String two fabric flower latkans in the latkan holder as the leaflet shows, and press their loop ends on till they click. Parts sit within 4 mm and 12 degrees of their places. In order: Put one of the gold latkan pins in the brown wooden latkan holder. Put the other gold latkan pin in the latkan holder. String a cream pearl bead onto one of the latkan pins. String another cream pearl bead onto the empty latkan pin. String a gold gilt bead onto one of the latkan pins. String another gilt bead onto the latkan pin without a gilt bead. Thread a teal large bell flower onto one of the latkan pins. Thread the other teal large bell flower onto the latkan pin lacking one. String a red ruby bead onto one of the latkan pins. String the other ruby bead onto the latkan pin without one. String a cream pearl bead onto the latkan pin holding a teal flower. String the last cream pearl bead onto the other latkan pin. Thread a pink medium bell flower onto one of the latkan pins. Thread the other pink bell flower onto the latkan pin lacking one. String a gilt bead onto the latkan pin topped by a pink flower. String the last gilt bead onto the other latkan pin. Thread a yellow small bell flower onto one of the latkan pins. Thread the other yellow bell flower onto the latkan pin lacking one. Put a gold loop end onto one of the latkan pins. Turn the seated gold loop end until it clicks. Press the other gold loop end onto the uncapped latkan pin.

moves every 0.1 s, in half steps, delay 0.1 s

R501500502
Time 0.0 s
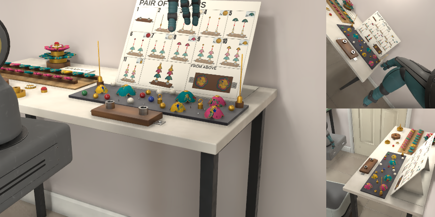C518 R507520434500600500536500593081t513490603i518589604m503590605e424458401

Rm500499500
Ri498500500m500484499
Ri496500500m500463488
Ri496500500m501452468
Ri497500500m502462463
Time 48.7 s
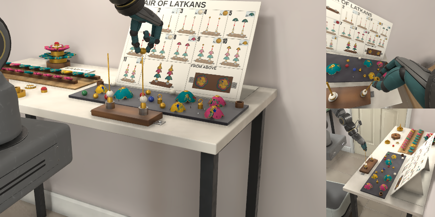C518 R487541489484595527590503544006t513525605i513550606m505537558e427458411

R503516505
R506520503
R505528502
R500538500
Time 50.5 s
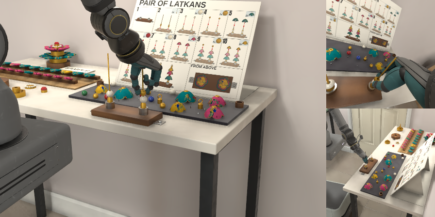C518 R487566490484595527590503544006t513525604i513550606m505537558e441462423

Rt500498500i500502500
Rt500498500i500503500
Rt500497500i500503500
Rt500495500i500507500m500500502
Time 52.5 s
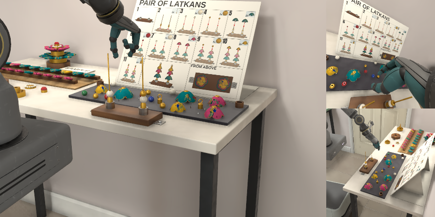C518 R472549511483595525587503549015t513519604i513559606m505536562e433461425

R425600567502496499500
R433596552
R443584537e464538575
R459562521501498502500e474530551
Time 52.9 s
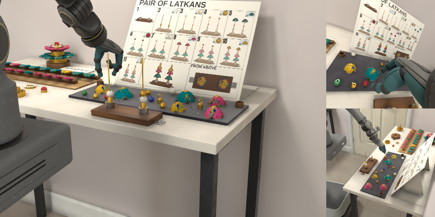C518 R460565523482595525586503551015t513519604i513559606m505536562e430467441

R475538512
R488520507
hold
hold
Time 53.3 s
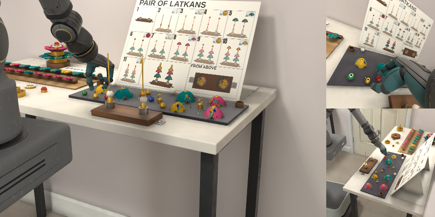C518 R454573526482595525585503552015t513519604i513559606m505536562e427471448

hold
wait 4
R494514510
R487528521
R484536525
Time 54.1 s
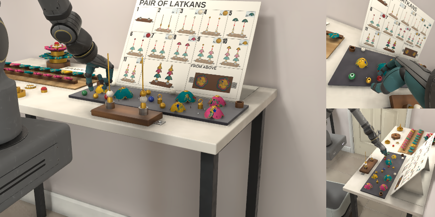C518 R454574526482595525585503552015t513519604i513559606m505536562e426471448

R488534520
R494522510
hold
hold
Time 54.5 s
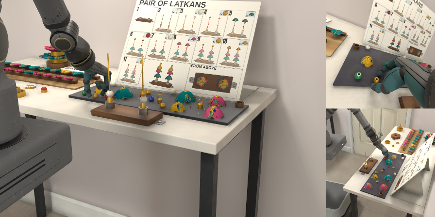C518 R451580530482595525585503552015t513519604i513559606m505536562e426475453

hold
Rt500503500i499497500
Rt500505500i499495500
Rt500505500i500494500
Rt500505500i500493500
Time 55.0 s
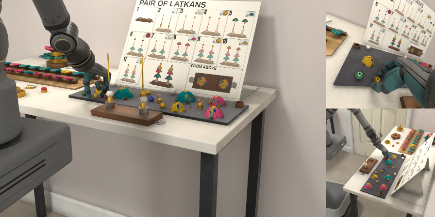C518 R451580530482595525585503552013t513521605i513557606m505536562e426476453

Rt500504500i501493500
Rt500504500i501493500
Rt500501500i500497499
Rt500504499i501494498
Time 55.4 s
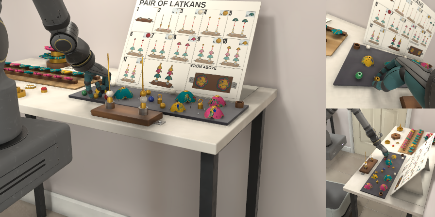C518 R451580530482595525585503552006t513525605i513551606m505536562e426476453

Ri501495498m500500498
Rt501507498i501494498
R503494501t501506499i501495499m500500497
R508470493
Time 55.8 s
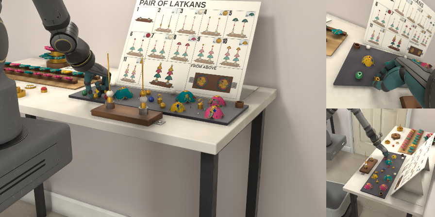C518 R451580530482595525585503552005t513525605i513550606m505536561e426476453

R513442486
R522410474500498500500m500501498
R529390465500496500500
R536380457500494500500
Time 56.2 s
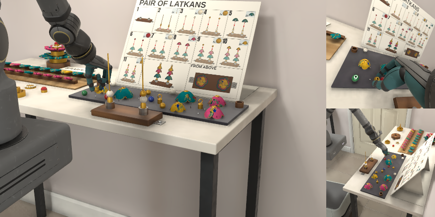C518 R453573528482595525585503552005t513526605i514550606m505536559e427471448

R538380449500492500500
R538384442500492500500
R541390434499490498500
R543402421
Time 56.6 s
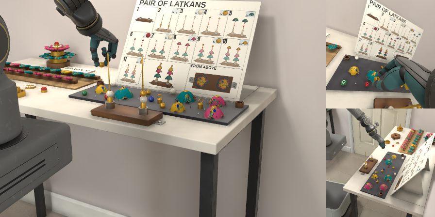C518 R459553521481595525584503555005t513526605i514550606m505537557e431462431

R544420411497492499500
R534456414498494501500
R523488427
R514508451
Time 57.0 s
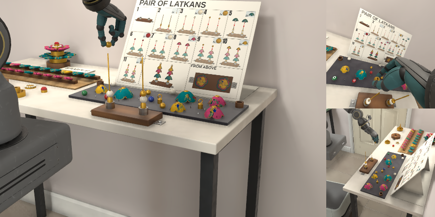C518 R466539507481595524582502558005t513526605i514550606m505537557e426458415

R507510471
hold
R503504496
hold
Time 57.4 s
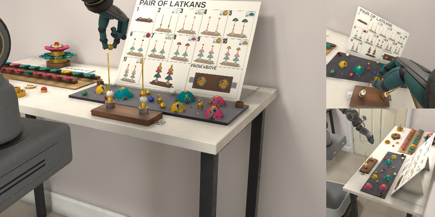C518 R467540500480595524581503559005t513526605i514550606m505537557e424458411

hold
hold
hold
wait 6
Re509500492
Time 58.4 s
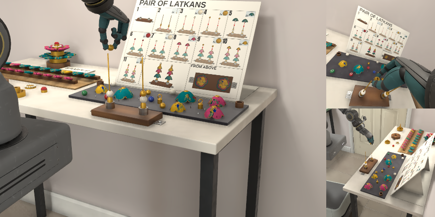C518 R467540500480595523581503559005t513526605i514550606m505537557e424458412

hold
hold
R491502505e511500496
R484504509
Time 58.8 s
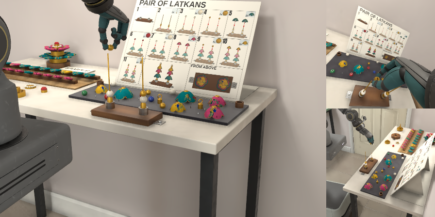C518 R467540500480595523581503559005t513526605i514550606m505537557e425458411

R484510512
R493514508
R503516505
R505518504
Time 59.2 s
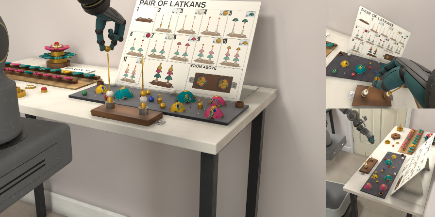C518 R465542501480595523581503559005t513526605i514550606m505537557e426458411

R504528503
R501540502
R500558500
R500572500
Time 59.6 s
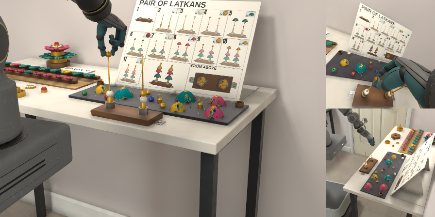C518 R465546502480595523581503559005t513526605i514550606m505537557e427458414

R500586500
R500590500
R500578500
R502556499
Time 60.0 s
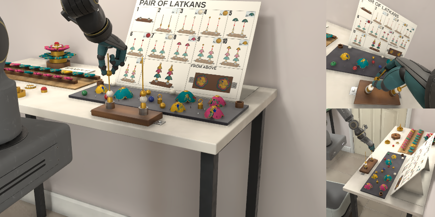C518 R465559502479595523581503559005t513526605i514550606m505537557e428460424

R504530500
hold
hold
hold
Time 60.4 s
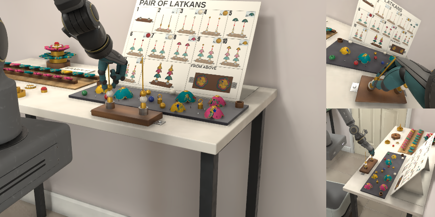C518 R465566502480595523581503559005t513526605i514550606m505537557e426462431

R500500500
hold
hold
hold
Rt501503499i500497499
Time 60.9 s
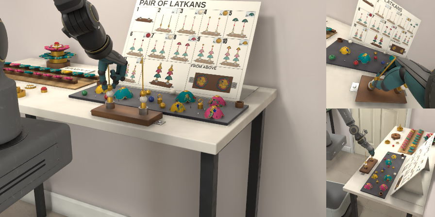C518 R465566502480595523581503559005t513526605i514550606m505537557e426462431

R501502502t500499500i500499500e494502506
Ri500501500e494502506
Rt500498500i500502500
Rt500498500i500503500
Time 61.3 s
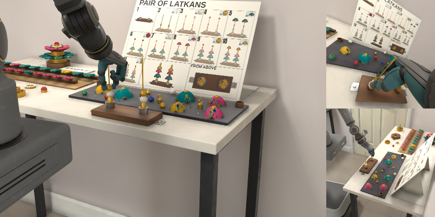C518 R465566502480595523581503559007t513524605i513551606m505537557e426462432

Rt500497500i500503500
Rt500493500i500509500m500500502
Rt500489499i500513499
Rt500485499i500516499
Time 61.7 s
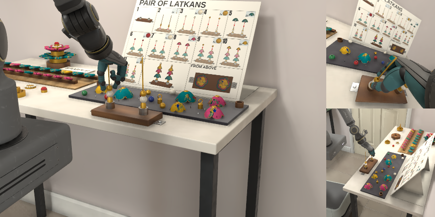C518 R465566502480595523581503559014t513520605i513556606m505537558e426462432

Rt500486499i500514499m500499503
Rt499491500i499509500
R502500499t500496500
R502498499m500500501
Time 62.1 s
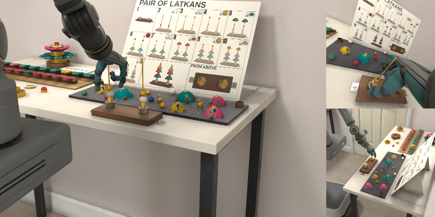C518 R465566502480595523581503559036t513506604i513572605m505536561e426462432

R507482487
R513460474
R520454475
R527460483
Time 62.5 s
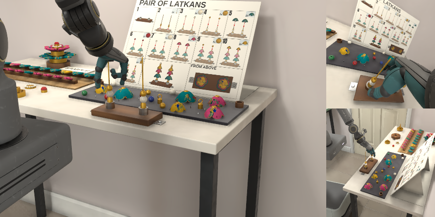C518 R466563500480595524581503559037t513505604i512573606m505536562e427461429

R529472498500502500500e526496469
R531478503500502500500e528498477
R530480504500502500500e529500482
R530478504e523500485
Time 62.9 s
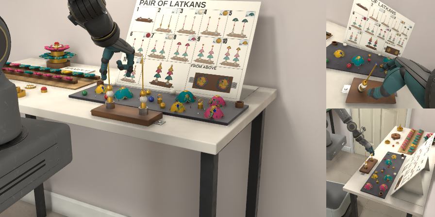C518 R471558499480595524581502558037t513505604i512573606m505536562e431460422

R530480504502502499500e520500486
R540482510502504499500e523504496
R567490524502508499500e541512516
R594502541502510499500e560522537
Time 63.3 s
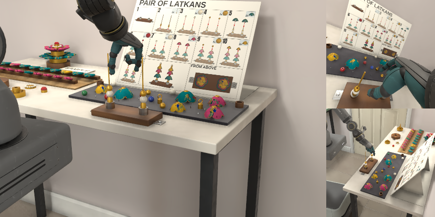C518 R476555500482595524582501557037t513505604i512573606m505536562e434460419

R614518551502512499500
R616534554501514497500
R613548554503514496500
R608560554502514495500
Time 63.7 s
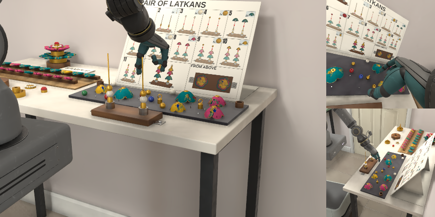C518 R493558508483595526586501551037t513505604i512573606m505536562e445464427

R606568553503514496500
R597568551503512496500
R582560543
R563546534
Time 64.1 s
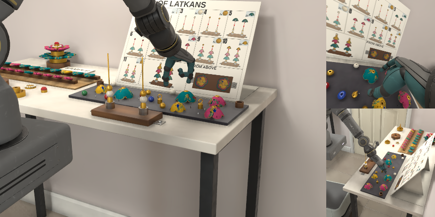C518 R510568516487595528589499545037t513505604i512573606m505536562e455475439

R540528521501502497500
R520514512
hold
R502502503
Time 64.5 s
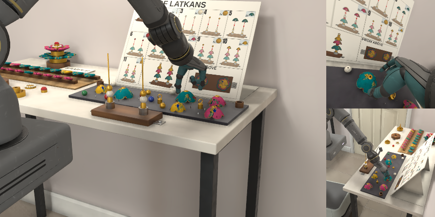C518 R517573520488595528590498544037t513505604i512573606m505536562e461483444

R501500502
hold
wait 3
R495510512500504500500
R488518523500506500500
